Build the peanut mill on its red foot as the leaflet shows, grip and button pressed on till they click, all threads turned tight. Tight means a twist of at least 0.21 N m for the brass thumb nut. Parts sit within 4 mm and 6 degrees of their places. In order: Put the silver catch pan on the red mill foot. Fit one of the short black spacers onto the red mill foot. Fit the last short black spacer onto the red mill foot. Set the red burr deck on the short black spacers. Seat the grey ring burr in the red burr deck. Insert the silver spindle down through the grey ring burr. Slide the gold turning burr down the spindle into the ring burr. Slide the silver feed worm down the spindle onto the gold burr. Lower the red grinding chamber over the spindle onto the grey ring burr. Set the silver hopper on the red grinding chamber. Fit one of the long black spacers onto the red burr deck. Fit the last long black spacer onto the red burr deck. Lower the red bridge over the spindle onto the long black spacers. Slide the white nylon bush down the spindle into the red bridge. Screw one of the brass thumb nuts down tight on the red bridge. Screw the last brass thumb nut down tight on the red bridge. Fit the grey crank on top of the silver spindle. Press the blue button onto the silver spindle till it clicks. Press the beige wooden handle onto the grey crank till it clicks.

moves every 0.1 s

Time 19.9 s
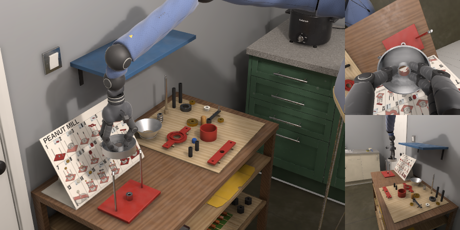C530 R449774666501600500411501455024t500477676i515524678m485524678e530643724

hold
hold
hold
hold
R501499498
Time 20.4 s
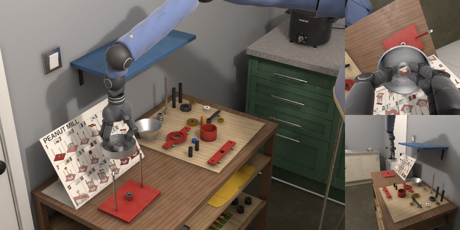C530 R449773665501600500411501455024t500477676i515524678m485524678e530643724

hold
R501498498
hold
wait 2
R507497488
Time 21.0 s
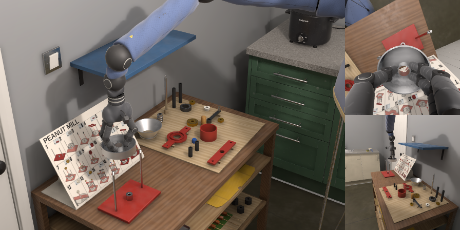C530 R449774665501600500411501455024t500477676i515524678m485524678e530643724

R514497477501500501500
R519496470502500501500
R519496470502500501500
R513506478
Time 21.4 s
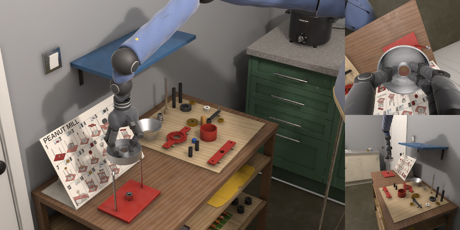C530 R455773654499600502411500455024t500477676i515524678m485524678e529642720

R507519489501500500500e496513487
R503532497
R500540499
R502546500
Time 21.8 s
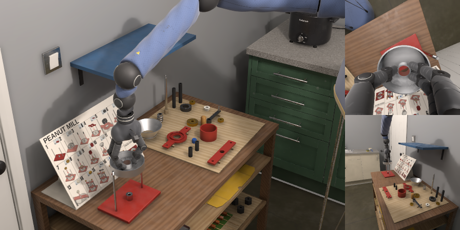C530 R457784652499600503411501455024t500477676i515523678m485524678e528651716

R501544499e499533487
R502543499e500533487
R502540499e499532485
R502532499
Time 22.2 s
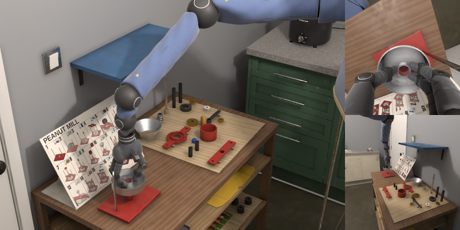C530 R457806652500600503411501455024t500477676i515523678m485524678e528664711

R501522499
R501510500
R501502499
R501498499
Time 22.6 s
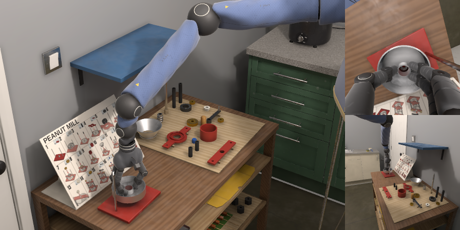C530 R457813652499600503411501455024t500477676i515523678m485524678e529669709

hold
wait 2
R501499499
R501500499
R501501499
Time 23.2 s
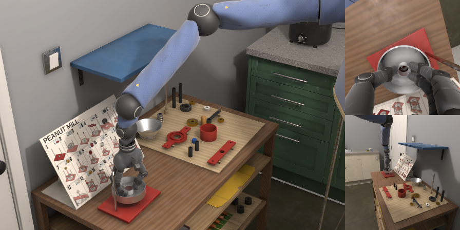C530 R457814652499600503411501455024t500477676i515523678m485524678e529669709

R501501500
R501502500
R501501499
R502501499
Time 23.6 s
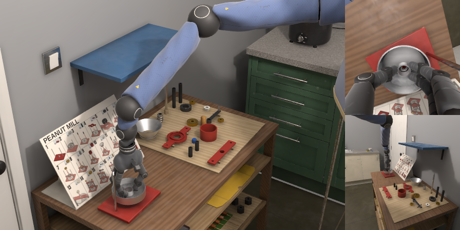C530 R457815652499600503411501455024t500477676i515523678m485524678e529671709

R502501499
R501502499
R501503499
R501503499
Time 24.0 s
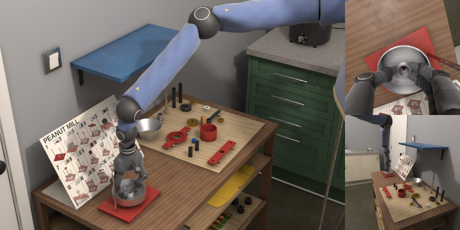C530 R457817652499600503411501455024t500477676i515523678m485524678e529672708

R501503499
R502504499
R502504499
R501503499
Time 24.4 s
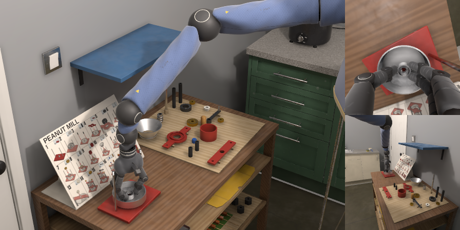C530 R457819652499600503411501455024t500477676i515523678m485524678e529674708

R501503499
R501503500
R501502500
R501501499
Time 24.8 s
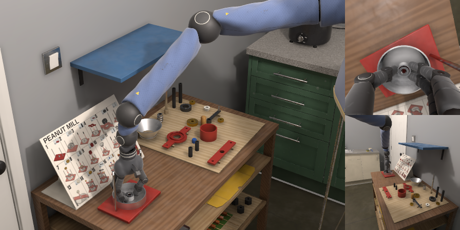C530 R457821652499600503411501455024t500477676i515523677m485524678e529675707

R501501499
R501498499
hold
hold
hold
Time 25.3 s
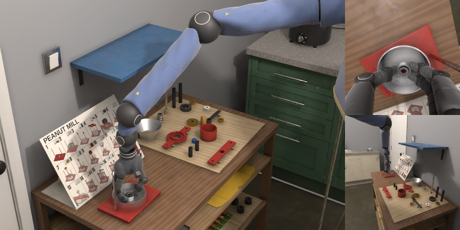C530 R457821652499600503411501455024t500477676i515523677m485524678e529676707

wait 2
Rt500507498i500495499m500494498
R501497499t500501500i500499500m500499500
Rt500499500i500501500m500501500
R501496499t500498500i500502500m500503500
R502486499t500497500i500504500m500504500
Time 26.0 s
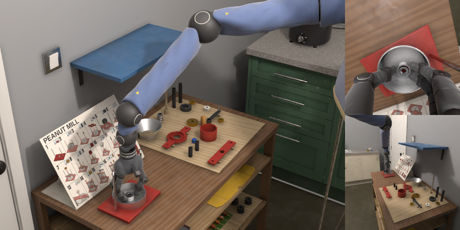C530 R457821652499600503411501455028t500475677i515525678m485526678e529675707

R501472499t500492500i500507500m500507500
R501458499t500491500i500507500
R502449499e497470509
R501444500t500497499i500502500e498464508
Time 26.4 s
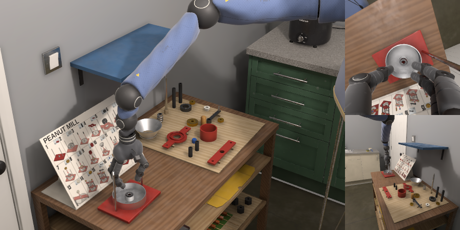C530 R457801652498600503411500455044t500466677i515532678m485533678e528664713

R501443498e499465506
R501445499e500469506
R501450499e500473505
R501461499e500479501
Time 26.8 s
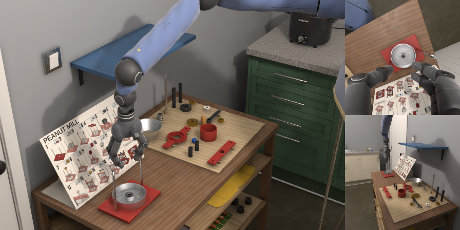C530 R457781652498600503411500455045t500466676i515533678m485533678e529648718

R500473499
R501487499
hold
hold
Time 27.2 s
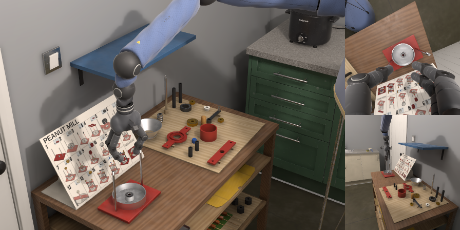C530 R457774652499600503411500455045t500465676i515533678m485533678e529644719

hold
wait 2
R502498500
hold
hold
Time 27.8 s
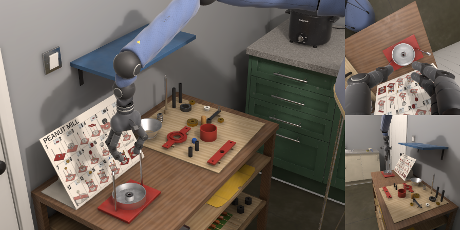C530 R457774652499600503411501455045t500465676i515533678m485533678e529644719

hold
R508495506t500504500i500495500m500495500
R516491515500502500500
R526490527500503500500t500504500i500495500m500495500
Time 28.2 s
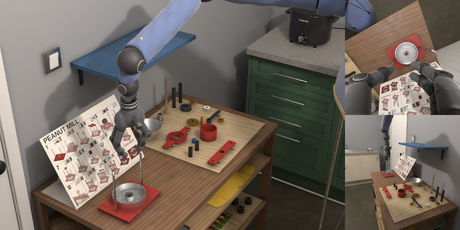C530 R461772657499600503410500457037t500469676i515529678m485529678e530642725

R535492537499503499500t500504500i500496500m500495500e514494548
R540496543499504499500t500499500i500499500m500499500e518497554
R542501547499505499500t500503499i500497499m500497499e521499554
R542506547500505499500t500502500i500499500m500499500
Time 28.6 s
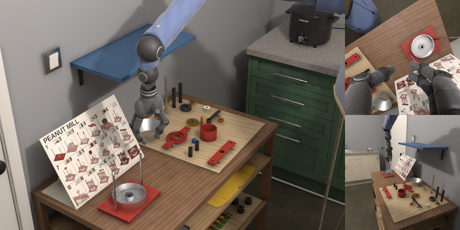C530 R479772677499600502407500462032t500471676i515526678m485526678e538639749

R542511547500505499500t500504499i500497499m500496499
R540516546500505500500t500508498i500494498m500493498
R539521546500504500500t500512496i500490497m500489497e528513546
R538526545500504500500t500499501i500501501m500500501e528514542
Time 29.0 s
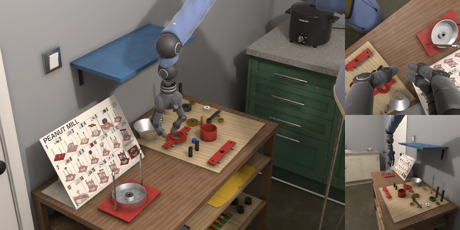C530 R496780698499600502405499469015t500480673i515519676m485518676e550643772

R537530543500505500500i500505502m500506502e528516539
R535533541499505500500e529519537
R534536539499504499500m500504501e527522532
R531536536500504499500e525521527
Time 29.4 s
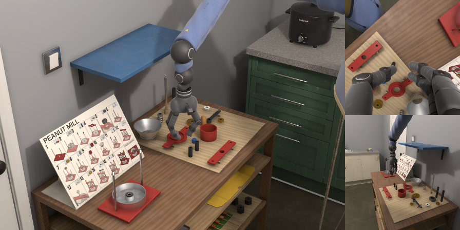C530 R509794714499600500403499475028t500474676i515525678m485525678e562650788

R526533531500503500500e523520523
R518526521500502500500e515516514
R512519512e508512507
R506510504
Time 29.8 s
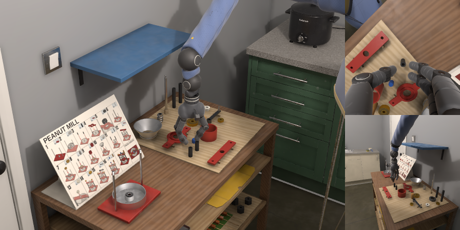C530 R517807725500600500402500478029t500474676i515525678m485525678e569657795

R502501501500500500500
hold
hold
R501506498
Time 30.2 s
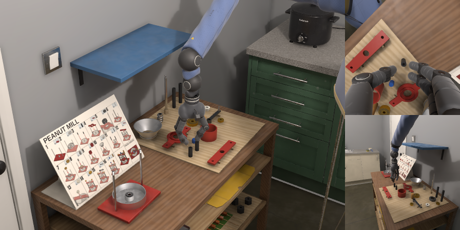C530 R517807726500600500402500478029t500474676i515525678m485525678e569658796

R502514498
R502519498
R501520498
R501517498e496509495
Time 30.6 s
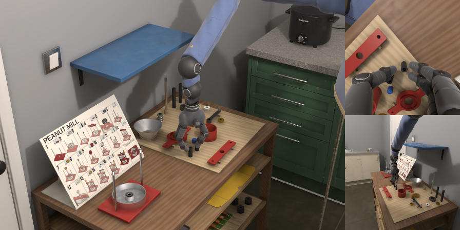C530 R518817725500600500402500478029t500474676i515525678m485525678e568663794

R501511499
R501504499
hold
hold
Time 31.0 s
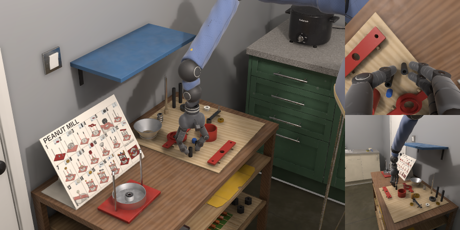C530 R518819725500600500402500478029t500474676i515525678m485525678e567664793

R501499499
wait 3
R500499499
hold
hold
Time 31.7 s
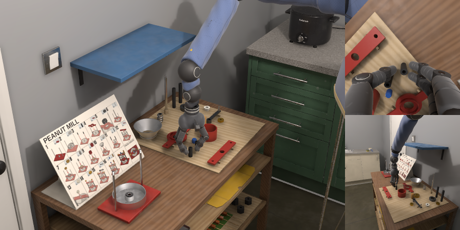C530 R517819725500600500402500478029t500474676i515525678m485525678e567664792

R501498499
hold
Rt500504501i500496501m500494500
R501499499
Rt500504500i500495500
R501499499t500506500i500494500m500494500
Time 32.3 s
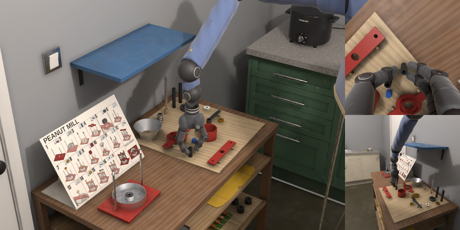C530 R517819725500600500402500478020t500478677i515521679m485520678e567664792

Rt500506500i500494500m500494500
Ri500494500m500494500
Rt500505500i500494500m500494500
Rt500506500i500494500m500494500
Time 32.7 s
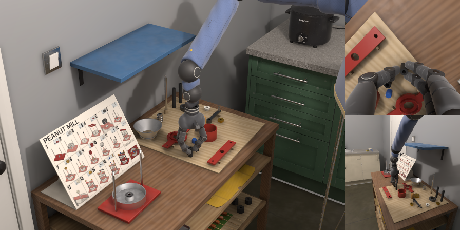C530 R517819725500600500402500478008t500484677i515515679m485513679e567664792

Rt500501500i500497500m500494500
Rt500502499i500497499m500498499
Rt500505498i500495498m500496498
Rt500509496i500493497m500495497
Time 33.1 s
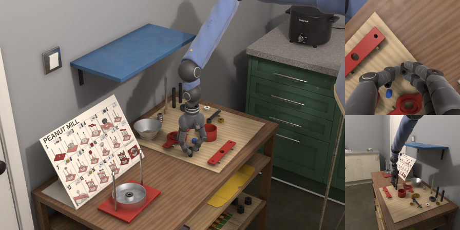C530 R517819725500600500402500478006t500484677i515513679m485511679e567664792

Rm500494497
Rt500509496i500493497m500494497
Rt500508497
R501493499m500494498
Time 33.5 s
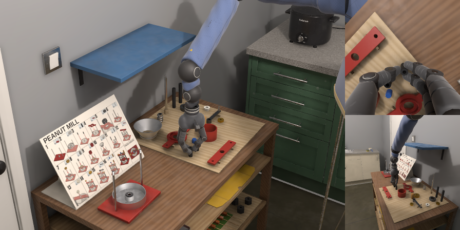C530 R518819725500600500402500478003t500486676i515512678m485511678e567664792

R501482500t500508497
R500475498
R496475495500498500500t500509497
R488473490500491500500i500493497m500493497e492484494
